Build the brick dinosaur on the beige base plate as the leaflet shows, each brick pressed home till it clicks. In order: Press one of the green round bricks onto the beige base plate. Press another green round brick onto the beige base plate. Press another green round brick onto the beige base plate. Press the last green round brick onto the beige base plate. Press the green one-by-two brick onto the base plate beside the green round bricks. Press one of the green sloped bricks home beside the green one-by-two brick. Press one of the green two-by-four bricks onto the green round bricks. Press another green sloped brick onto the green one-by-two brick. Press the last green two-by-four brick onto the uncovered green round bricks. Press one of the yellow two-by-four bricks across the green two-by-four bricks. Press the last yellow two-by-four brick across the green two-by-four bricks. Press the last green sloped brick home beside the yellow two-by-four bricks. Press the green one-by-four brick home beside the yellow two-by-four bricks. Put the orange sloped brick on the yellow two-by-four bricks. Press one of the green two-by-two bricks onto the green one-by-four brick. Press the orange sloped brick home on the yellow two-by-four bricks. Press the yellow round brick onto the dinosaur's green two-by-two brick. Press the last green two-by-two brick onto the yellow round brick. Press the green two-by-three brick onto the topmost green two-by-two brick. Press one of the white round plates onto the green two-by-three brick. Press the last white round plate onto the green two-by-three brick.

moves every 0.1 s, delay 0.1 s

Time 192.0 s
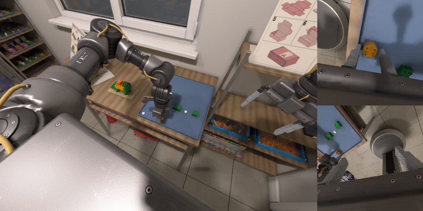C552 R577588307479598506564518425110e615492249 L499652347500600500541500591042e450553366

L500500500500500500460
L500500500500500500460
hold
hold
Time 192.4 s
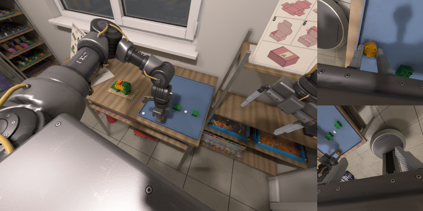C552 R577588307479598506564518425110e615492249 L499652347500600500541500591030e450553366

L500498500
L500491500
L499481500
L496470503
L492462508
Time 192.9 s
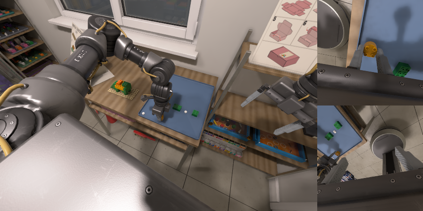C552 R577588307479598506564518425110e615492249 L499647347500600500541500591030e449550366

L482460517
L473463526e461470497
L465471533
L463476536
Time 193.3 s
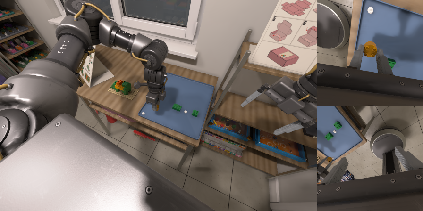C552 R577588307479598506564519425110e615492249 L491632355500600500541500591030e439540365

L461481538
L460484538
L460487539
L459488540e468494490
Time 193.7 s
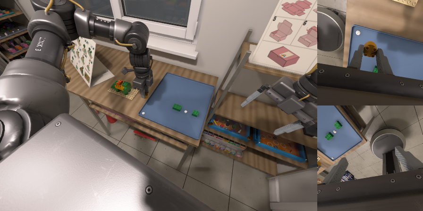C552 R577588307479598506564519425110e615492249 L476625370500600500541500591030e422535362

L459491539e474496491
L459492540e476496491
L460495539
L461497538
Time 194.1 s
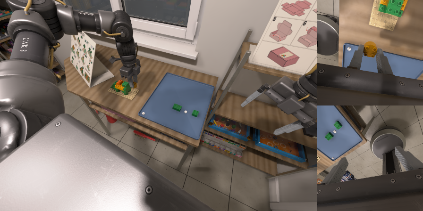C552 R577588307479598506564518425110e615492249 L460622385500600500541500591030e410534358

L465500535
L470503530
L478509522
L485514515
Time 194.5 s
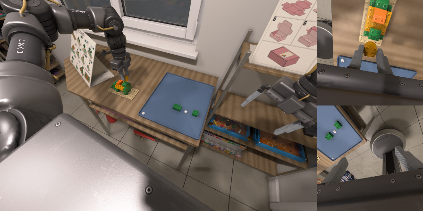C552 R577588307479598506564518425110e615492249 L447622398500600500541500591030e406535357

L492515507500501500500
L497513503
L500508500
hold
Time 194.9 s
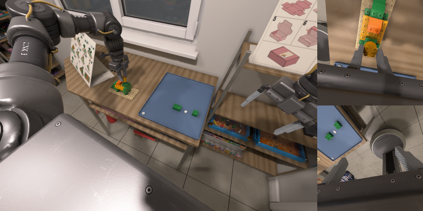C552 R577588307479598506564518425110e615492249 L444628401500600500541500591030e406538357

hold
hold
L501504499
L501508499
L501510500
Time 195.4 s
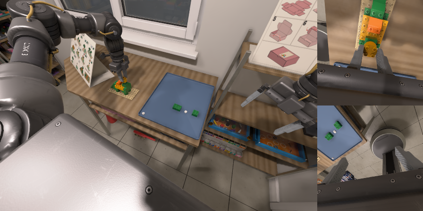C552 R577588307479598506564518425110e615492249 L444628401500600500541500591030e406538358

L500507500
L500505500
L500504499
L500505500
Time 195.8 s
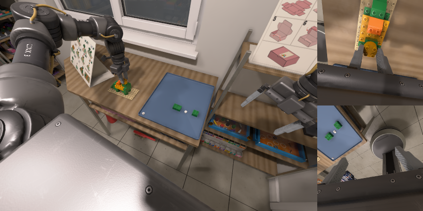C552 R577588307479598506564518425110e615492249 L444631401500600500541500591030e407540358

L500507500
L500510500
L500512500
hold
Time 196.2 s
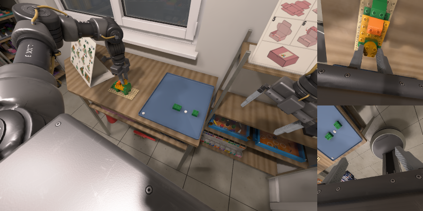C552 R577588307479598507564519425110e615492249 L444632401500600500541500591030e407541359

hold
hold
L500505500e501498500
L500501500500500500510
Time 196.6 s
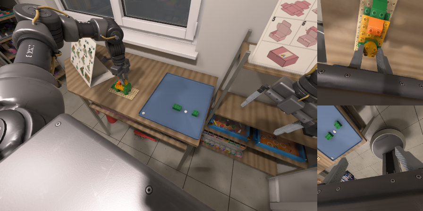C552 R577588307479598507564519425110e615492250 L444632402500600500541500591030e407541359

L500500500
hold
hold
L500497499
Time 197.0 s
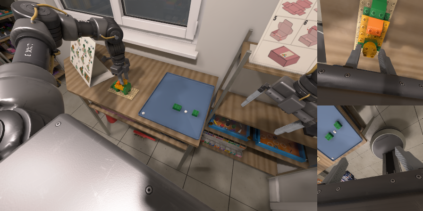C552 R577588307479598506564518425110e615492248 L444632401500600500541500591040e407539358

L500490499
L503482499
L517479494
L532482486
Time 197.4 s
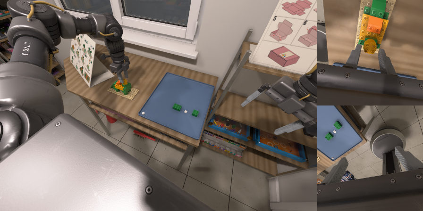C552 R577588307479598506564518425110e615492248 L445628400500600500541500591040e407538357

L546489480
L553494477499501500503
L557499476499501500500e535495510
L557501476e540495510
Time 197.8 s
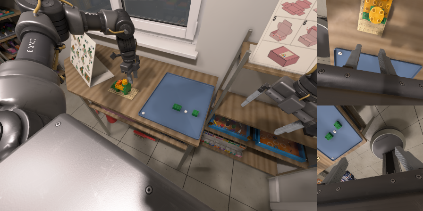C552 R577588307479598506564518425110e615492249 L463624393500600500542500591043e413535360

L556502476500501500500
L557502476
L556504476
L556505476500501500500
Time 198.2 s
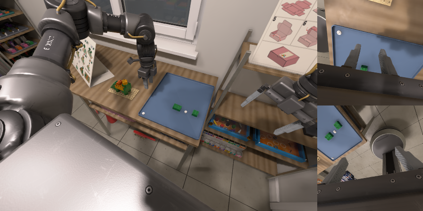C552 R577588307479598506564518425110e615492249 L485625384500600500543500590043e429535364

L556506476e548503502
L557506476e551502499
L556507476500501499500e552503496
L556509476
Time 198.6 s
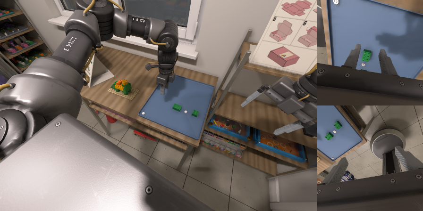C552 R577588307479598506564518425110e615492249 L507627374499600500544500590043e449536364

L555510477
L555512477500501500500
L554514477
L552517478500501500500
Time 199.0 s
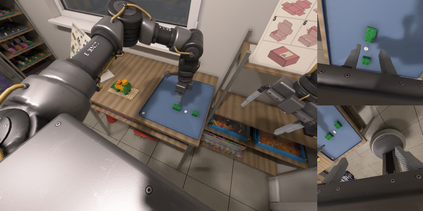C552 R577588307479598506564518425110e615492249 L529631365500600500545500589043e470539361

L546520480
L539522483500501499500
L527523488
L517524493500501499500
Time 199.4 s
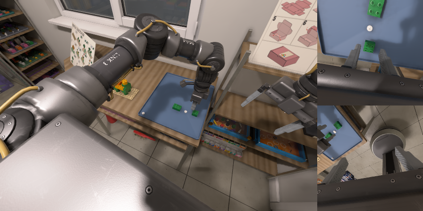C552 R577588307479598506564518425110e614492249 L546639358500600500546500589043e488546354

L508521497500501500500
L503516499e506508495
L500509500
hold
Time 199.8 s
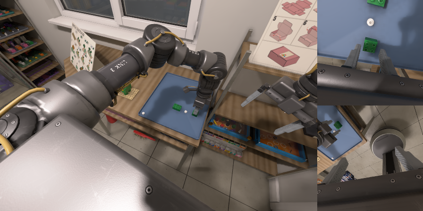C552 R577588307479598506564518425110e615492249 L549647357500600500547501588043e494552351

hold
hold
L500507500
L500514500
L500516500
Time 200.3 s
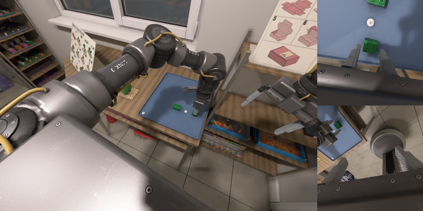C552 R577587307479598506564518425110e615492249 L549648357500600500547500588043e494552351

L500512500
L500507500
L499504500
hold
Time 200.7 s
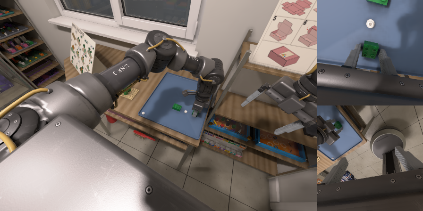C552 R577588307479598506564518425110e615492249 L549653356500600500547500588043e495556350

hold
L500500500500500500460
L500500500500500500460
L500500499500500500460
L500500499500500500463
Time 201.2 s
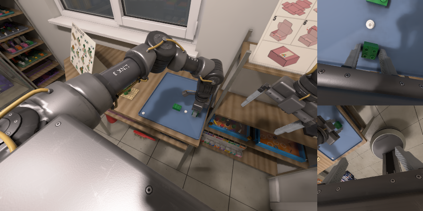C552 R577588307479598506564518425110e615492249 L549653357500600500547500588037e495556350

hold
hold
L500498500
L500491500
L499481501
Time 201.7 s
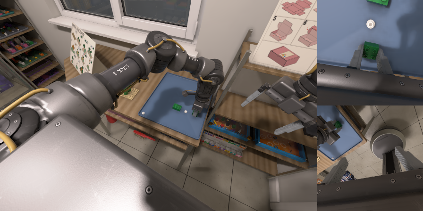C552 R577588307479598506564518425110e615492249 L549653356500600500547500588030e495556350

L494469503
L487461505
L475460510
L463464515e462471518
